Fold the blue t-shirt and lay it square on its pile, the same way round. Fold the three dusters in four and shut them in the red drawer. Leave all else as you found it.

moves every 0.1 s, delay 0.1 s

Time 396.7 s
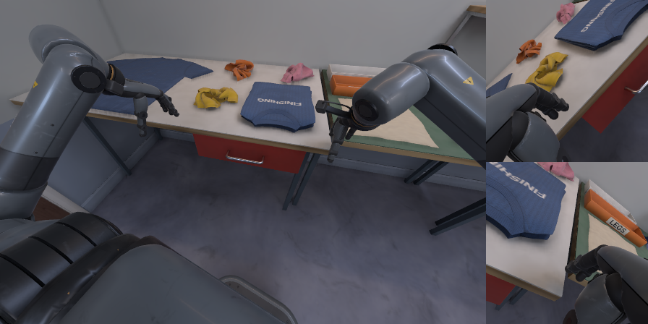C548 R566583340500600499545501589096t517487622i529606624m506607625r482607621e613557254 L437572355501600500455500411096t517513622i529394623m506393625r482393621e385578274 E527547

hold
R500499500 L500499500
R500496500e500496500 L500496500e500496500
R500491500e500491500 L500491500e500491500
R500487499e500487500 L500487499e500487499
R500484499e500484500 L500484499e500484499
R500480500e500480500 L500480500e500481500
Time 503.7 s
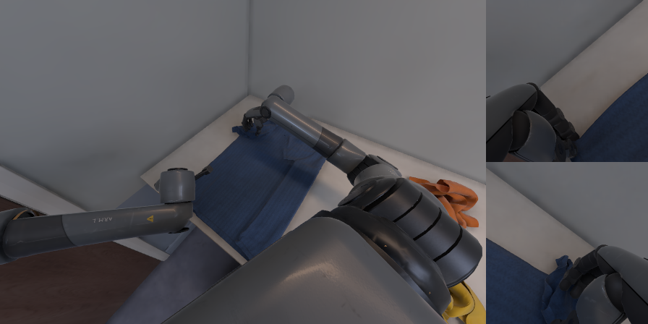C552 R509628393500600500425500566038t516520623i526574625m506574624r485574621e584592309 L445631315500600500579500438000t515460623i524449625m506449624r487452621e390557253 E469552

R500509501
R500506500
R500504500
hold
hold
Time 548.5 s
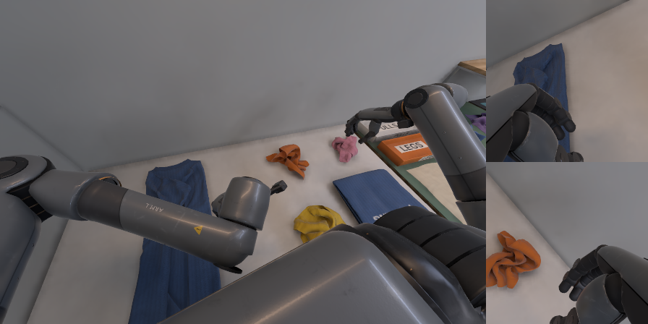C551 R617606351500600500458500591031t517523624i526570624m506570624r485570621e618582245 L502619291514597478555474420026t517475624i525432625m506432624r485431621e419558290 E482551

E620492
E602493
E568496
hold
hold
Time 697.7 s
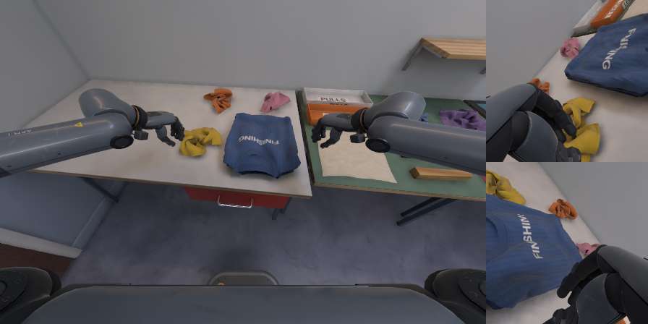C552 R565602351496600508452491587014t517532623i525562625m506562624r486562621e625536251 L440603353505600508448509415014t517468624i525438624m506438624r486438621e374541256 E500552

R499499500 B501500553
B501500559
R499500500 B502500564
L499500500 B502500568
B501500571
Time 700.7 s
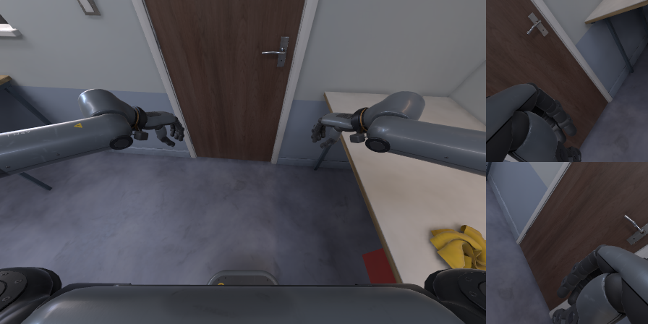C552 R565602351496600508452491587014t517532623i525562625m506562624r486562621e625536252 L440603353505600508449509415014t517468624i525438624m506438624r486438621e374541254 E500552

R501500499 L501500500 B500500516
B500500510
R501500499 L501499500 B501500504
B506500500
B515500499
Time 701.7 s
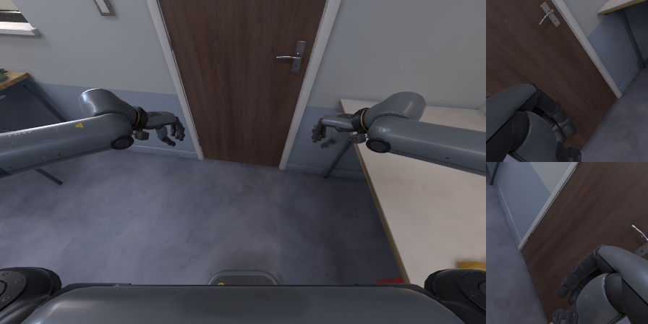C552 R566602350496600508452491587014t517532623i525562625m506562624r486562621e625535251 L440602353505600508449510415014t517468624i525438624m506438624r486438621e375541256 E500552

B562500498
B566500498
B568500498
B569500498
L500500500 B568500498
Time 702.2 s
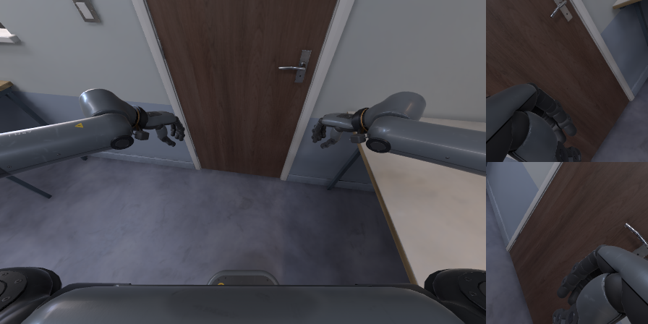C552 R566602350496600508452491587014t517532623i525562625m506562624r486562621e625535254 L440603353505600508449509415014t517468624i525438624m506438624r486438621e375541260 E500552

B566500498
B562500498
B556500498
B549500499
B542500499
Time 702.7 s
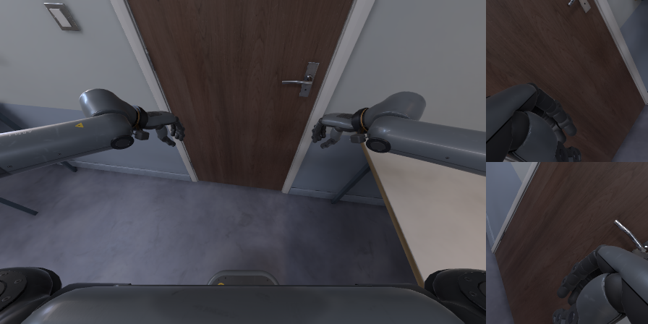C552 R566602350496600508452491587014t517532623i525562625m506562624r486562621e625535250 L440603353505600508449509415014t517468624i525438624m506438624r486438621e375541255 E500552

B534500499
B525500499
B514500500
B505500500
B500500496
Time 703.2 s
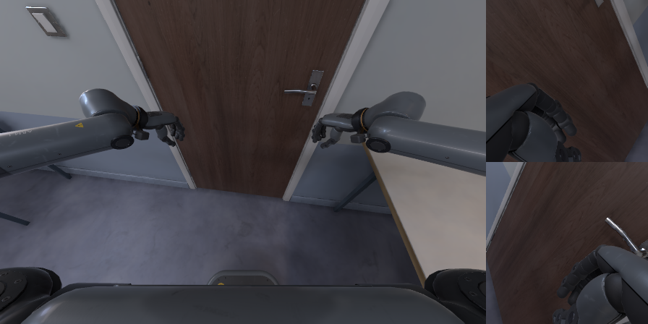C552 R566602350496600507452492587014t517532623i525562625m506562624r486562621e625535249 L440603353505600508449509415014t517468624i525438624m506438624r486438621e375541255 E500552

B499500490
B500500481
B501500474
R501501501 B501500468
R501500499 L501500500500501500500 B500500462
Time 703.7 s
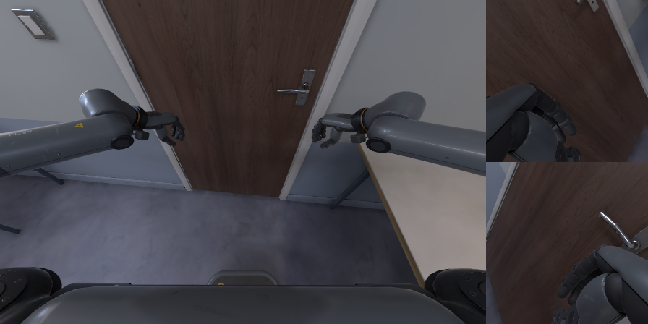C552 R566602350496600508452491587014t517532623i525562625m506562624r486562621e625536251 L441603353505600508449510415014t517468624i525438624m506438624r486438621e375541256 E500552

R501499498 L501499499 B500500456
B501500451
R501500500500501501500 B501500446
L501501501 B501500441
R500500500500500500500 B501500436
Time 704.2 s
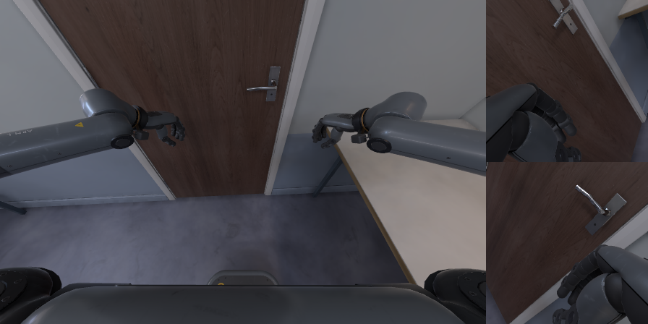C552 R566602350495600508452491587014t517532623i525562625m506562624r486562621e625535250 L441602353505600508448510415014t517468624i525438624m506438624r486438621e375541256 E500552

B501500431
L501499500 B500500427
R501500499 B500500423
B501500421
B501500418
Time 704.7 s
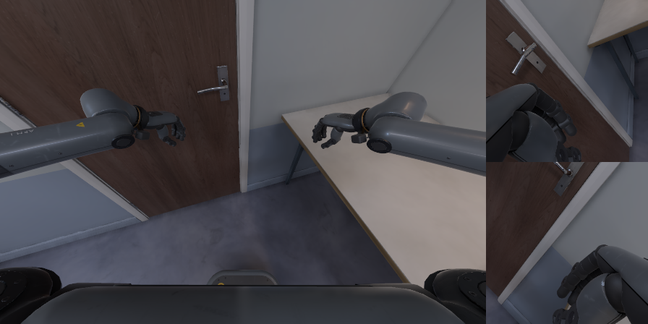C552 R566602350495600508452491587014t517532623i525562625m506562624r486562621e625535250 L441603353505600508448509415014t517468624i525438624m506438624r486438621e375541256 E500552

B501500416
B501500414
B501500414
B501500414
B501500414
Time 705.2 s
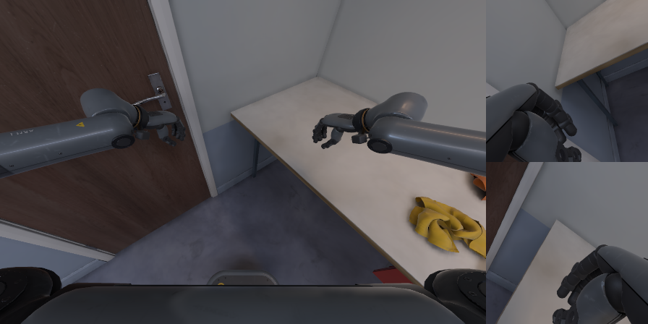C552 R566602350495600508452491587014t517532623i525562625m506562624r486562621e625535250 L441603353505600508448509415014t517468624i525438624m506438624r486438621e375541256 E500552

B501500414
B501500416
B501500418
B501500421
B501500423
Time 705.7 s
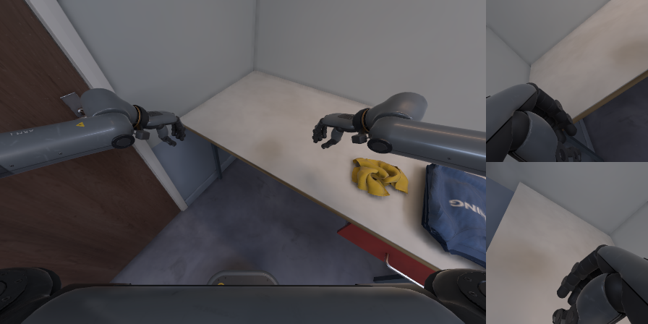C552 R566602350495600508452491587014t517532623i525562625m506562624r486562621e625535250 L441603353505600508448509415014t517468624i525438624m506438624r486438621e375541256 E500552

B501500426
B501500430
B501500435
B501500440
R499500500 L499500499 B501500446
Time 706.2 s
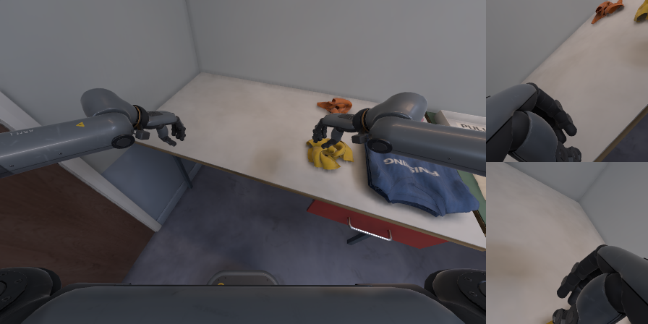C552 R566602350495600508452491587014t517532623i525562625m506562624r486562621e625535250 L441602353505600508448509415014t517468624i525438624m506438624r486438621e374541256 E500552

B501500451
B500500457
B500500463
R499499500 B500500469
L499500500 B501500475
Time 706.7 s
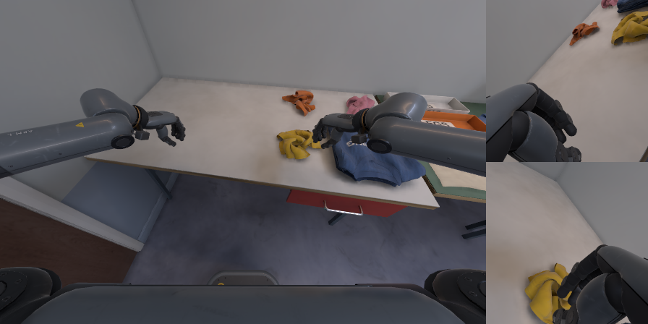C552 R566602350495600508452491587014t517532623i525562625m506562624r486562621e625535250 L441603353505600508448509415014t517468624i525438624m506438624r486438621e374541256 E500552

B501500481
R499500501 L499500500 B500500489
L499500499 B500500495
hold
hold
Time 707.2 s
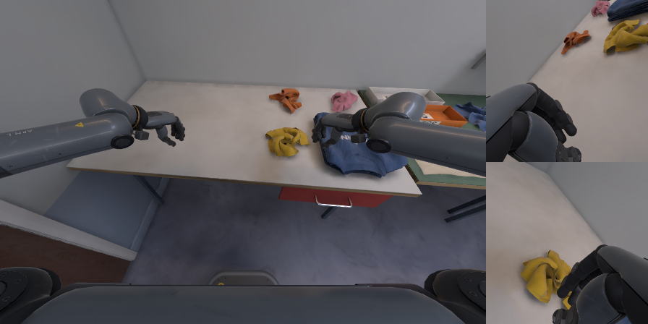C552 R566602350495600508452491587014t517532623i525562625m506562624r486562621e625535250 L441603353505600508448509415014t517468624i525438624m506438624r486438621e374541256 E500552

hold
hold
hold
R497502506499506500500t500497500i500502499m500503500r500503500
R493504512499511500500t500492501i501508500m500508501r499508500
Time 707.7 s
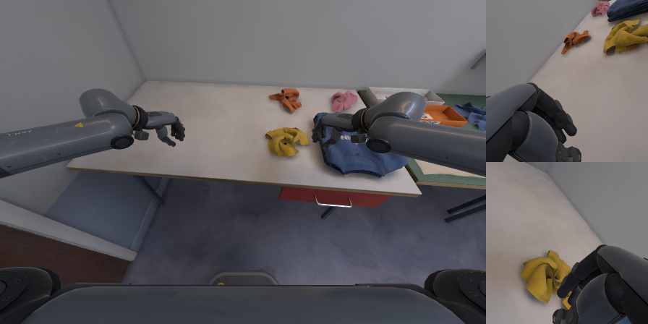C552 R566602350495600508452491587014t517532623i525562625m506562624r486562621e625535250 L441603353505600508448509415014t517468624i525438624m506438624r486438621e374541256 E500552

R492507516499513500500t500488500i501511500m500511501r499511500
R493509516499514499500t500491500
R493511514499514499500
R493512513499514500500
R494513513499513500500
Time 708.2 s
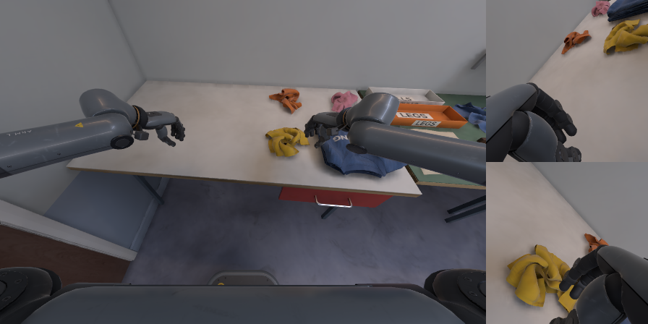C552 R562607358498600506476494597037t517520624i526573625m506574625r485574621e624549262 L441603353505600508448510415014t517468624i525438624m506438624r486438621e375541256 E500552

R495514514499513500500
R495515514499514499500
R496516513499513499500
R497518512498510500500
R497521512498507500500
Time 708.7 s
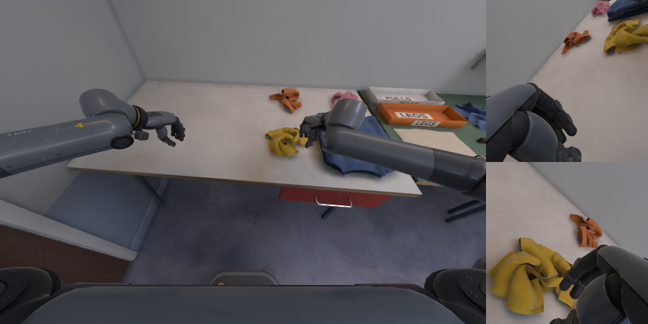C552 R559614365500600504499496600037t517520624i526574625m506574625r485574621e620558270 L441603353505600508448509415014t517468624i525438624m506438624r486438621e375541256 E500552

R497524512498506500500
R498524511498505500500
R499515507499503500500
R500505502
hold
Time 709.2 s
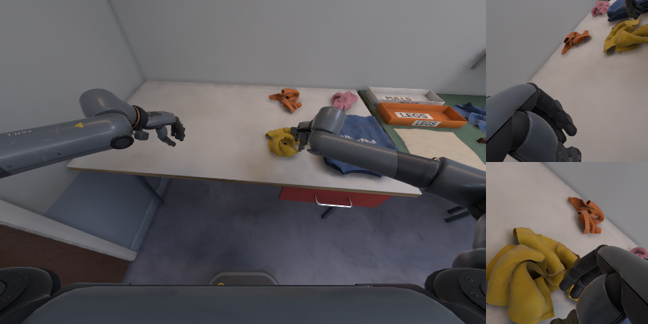C552 R558625371500600500509500600038t517520624i526574625m506574625r485574621e615566277 L441603353505600508448509415014t517468624i525438624m506438624r486438621e375541256 E500552

hold
hold
hold
R500508500
R501515500
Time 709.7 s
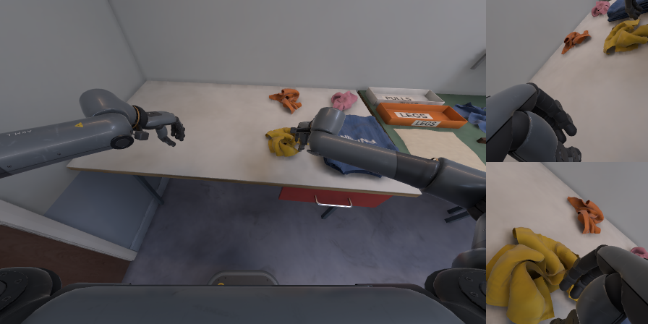C552 R558625371500600500509500600038t517520624i526574625m506574625r485574621e615566277 L441603353505600508448510415014t517468624i525438624m506438624r486438621e375541256 E500552

R501518500e498505501
R501517500
R501517500
R500516500
R501510500
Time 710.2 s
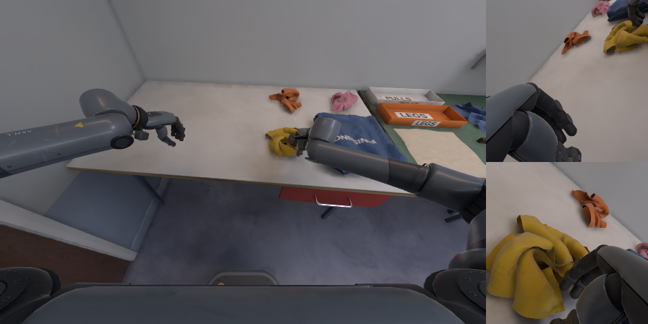C552 R558634371500600500509500600038t517520624i526574625m506574625r485574621e614570277 L441603353505600508448510415014t517468624i525438624m506438624r486438621e375541256 E500552

hold
R500500500
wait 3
Rt500504500i500497500m500496500r500497500
Rt500505499m500498499r501493500
Rt501515497i499492498m500495498
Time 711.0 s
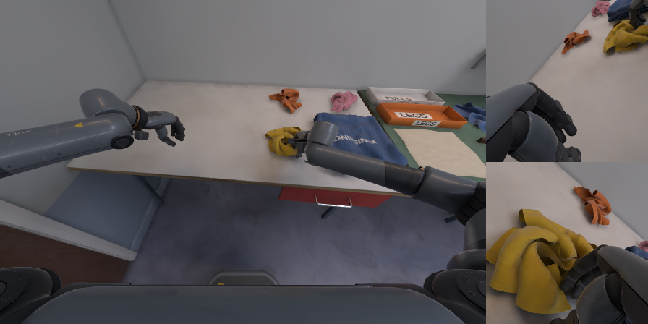C552 R558637371500600500509500600036t517521624i526573625m506573625r485573621e614571277 L441602353505600508448510415014t517468624i525438624m506438624r486438621e375541256 E500552

Rt500501500i500499500m500499500r500498500
Rt501508499i500495499m500497500r500497500
Rt501511497i499493498m500495499r500497500
Rt501510498i499493499r500496500
Rt500502500i500498500m500497500r500496500
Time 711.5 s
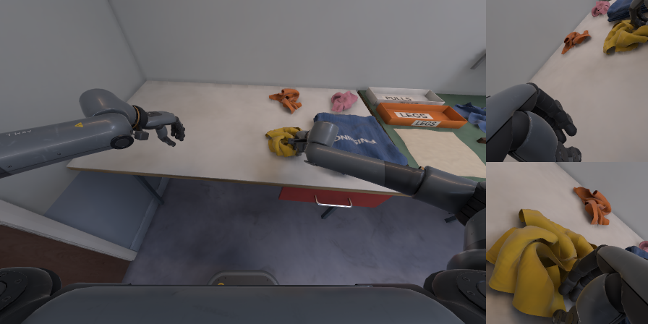C552 R558637371500600500509500600016t518534621i525565623m506567624r486566621e614571277 L441603353505600508448510415014t517468624i525438624m506438624r486438621e375541256 E500552

Rt499490503i500504502m500500501r500501500
Rt499493502i500503501m500502501r500498500
Rt499493502i500502501m500501501r500502500
Rr500502500
Rt500501500i500499500m500498500r500499500
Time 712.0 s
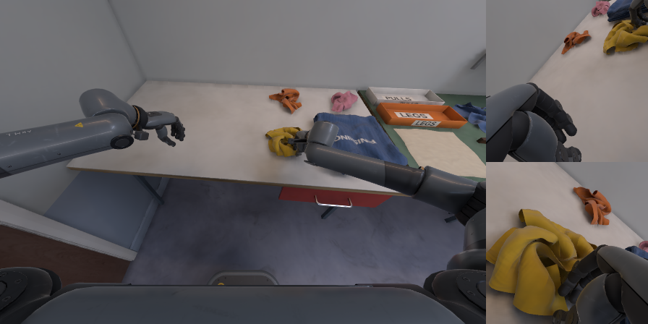C552 R558637371500600500509500600020t517529623i525565624m506566624r486564621e614571277 L441603353505600508448510415014t517468624i525438624m506438624r486438621e375541256 E500552

Rt500504500m500499500r500496500
Rt501514496i499493498m500497499
Rt499500500i500499500m500499500r500499500
Rt501507498i500496499m500497499r500497500
Rt502514495i499492497m500495498
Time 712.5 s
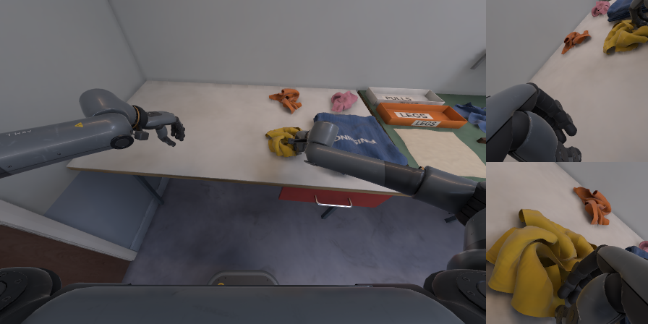C552 R558637371500600500509500600011t517535622i525561624m506564624r486561621e614571277 L441603353505600508448510415014t517468624i525438624m506438624r486438621e375541256 E500552

Rt500496502i500501501m500499501r500501500
Rt499497501i500502501m500500501r500499500
Rt499489503i500504502m500501501r500502500
Ri500502501r500502500
Rt500499501i500500501m500498500r500497500
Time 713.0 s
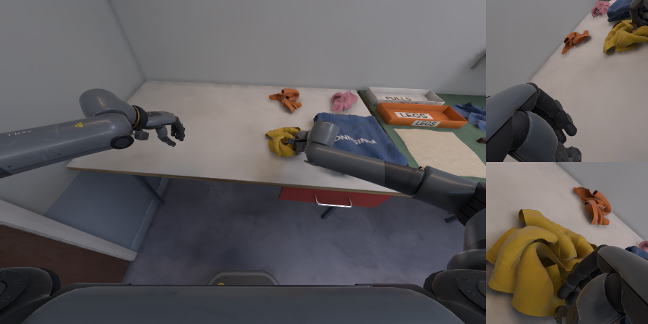C552 R558637371500600500509500600010t517535623i525561624m506561624r486560621e614571277 L441603353505600508448510415014t517468624i525438624m506438624r486438621e375541256 E500552

Rt500503500i500496500m500495500r500495500
Rt500504500i499495500r500495500
Rt500504500i499494500m500495500r500495500
Ri499495500m500495500r500495500
Rt500503500i499494500m500495500r500495500
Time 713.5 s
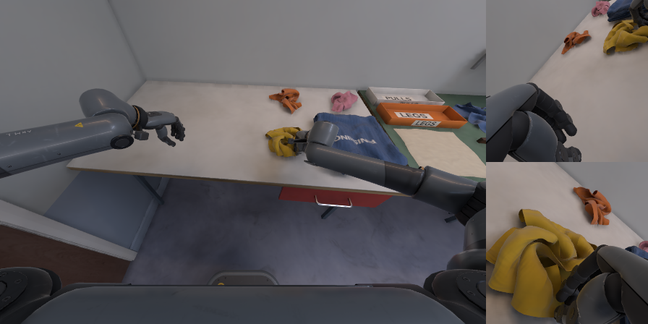C552 R558637371500600500509500600002t517537623i524556625m506556625r487554621e614571277 L441603353505600508448510415014t517468624i525438624m506438624r486438621e375541256 E500552

Rt500503500i499494499m500495500r500494500
Rt500503500i499494498m500495500
Rt500504500m500496500
Rt500505500m500497500
Rt500506500
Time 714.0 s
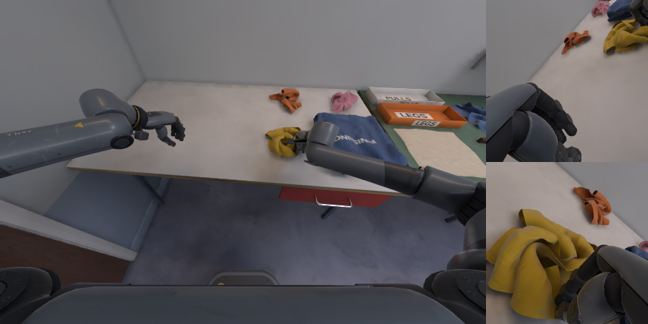C552 R558637371500600500509500600000t517539624i524551625m506549625r487548621e614571277 L441603353505600508448510415014t517468624i525438624m506438624r486438621e375541256 E500552

Rt500507499i500497499
Rt502517494i499491497m500494497
Rt504530485i499482492m500490494
Rt506539477i498475488m500487492
Rt507537478i498476488
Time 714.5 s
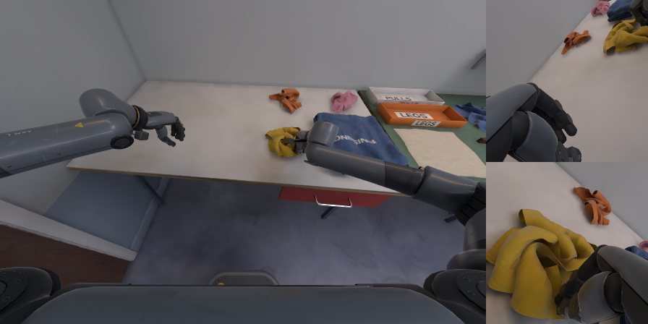C552 R558637371500600500509500600000t516544623i524551625m506549625r487548621e614571277 L441603353505600508448510415014t517468624i525438624m506438624r486438621e375541256 E500552

Rt507535480
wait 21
R500493499
R500486499
R501482499
R502482499
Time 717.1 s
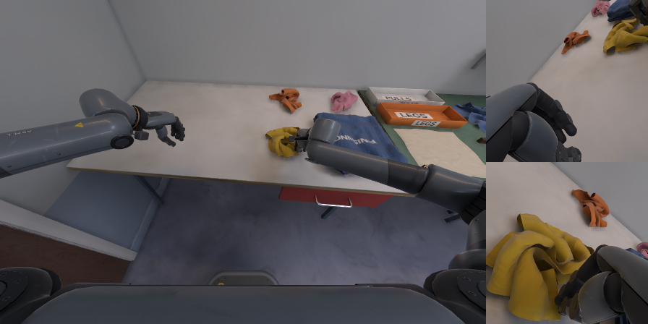C552 R558633370500600500509500600000t515545623i524551625m506549625r487548621e614570276 L441603353505600508448510415014t517468624i525438624m506438624r486438621e375541256 E500552

R502481499
R502480498t501497501i500501500m500503500r500504500
R502478497501497500500t501496500
R503476497502494500500t500497500i500501500m500503500
R504475495502493500500t500501498i500498499m500501499
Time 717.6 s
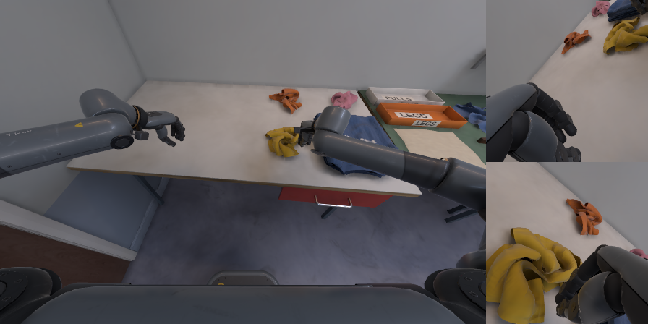C552 R560621369500600502505498600000t516542623i524553625m506552625r487551621e617563274 L441603353505600508448510415014t517468624i525438624m506438624r486438621e375541256 E500552

R505474494502493500500t500504499m500499500e509479489
R506473493502493500500i500498499m500499500
R506471492502493500500i500498499
R507470491502493500500t501503499m500499499
R507469491502493500500t501502499
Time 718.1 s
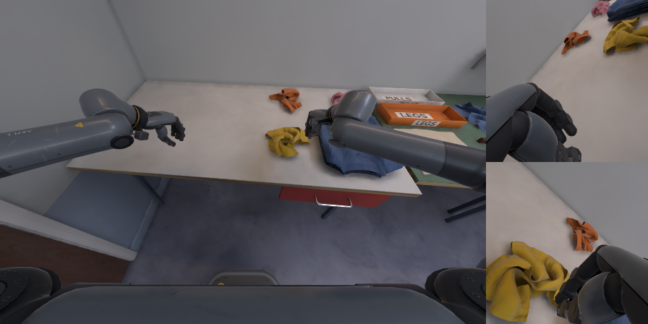C552 R563607366500600506493494600000t516542623i524553625m506552625r487552621e621554268 L441602353505600508448509415014t517468624i525438624m506438624r486438621e375541256 E500552

R508467490502493500500
R508468490502494500500t501503499
R505480493501496500500
hold
Rm500498500
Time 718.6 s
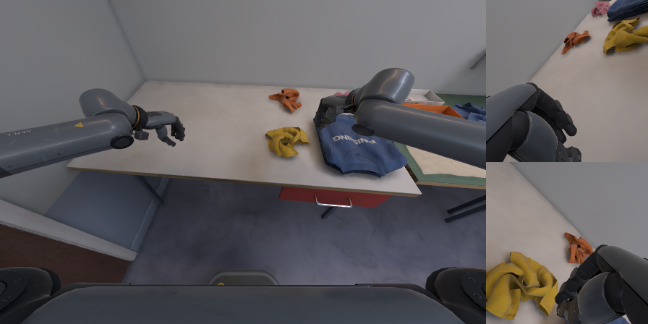C552 R566593362499600509483491598000t516542623i524553625m506552625r487552621e624543260 L441602353505600508448510415014t517468624i525438624m506438624r486438621e375541256 E500552

Rm500498499
hold
hold
Rt500503499
R501500500
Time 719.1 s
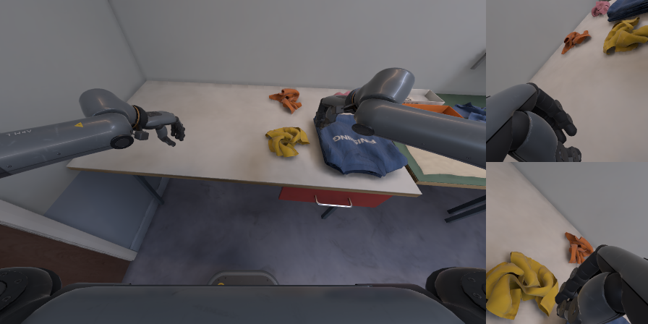C552 R566593362499600509483491598000t516542623i524553625m506551625r487552621e624543260 L441602353505600508448510415014t517468624i525438624m506438624r486438621e375541256 E500552

hold
hold
hold
R493521505499506501500t501501499i500499500m500501500r500502500
R486542510497511501500t500492500i501508501m500508500r499509500
R484550511497513500500t500482501i501516501m500513501r499513500e490535528
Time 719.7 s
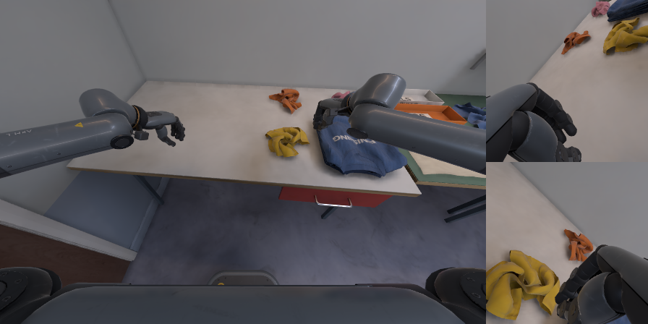C552 R564599364499600507489493599000t516542623i524553625m506552625r487553621e624545262 L441602353505600508448510415014t517468624i525438624m506438624r486438621e375541256 E500552

R486546511497514500500t500481501i501515500m500516500r499516500
R487540509498514500500i501512499m500512500r499512500
R489536507498513500500
R492531505497513500500t501498500i500503500
R494527504497513500500t501500500i500500499
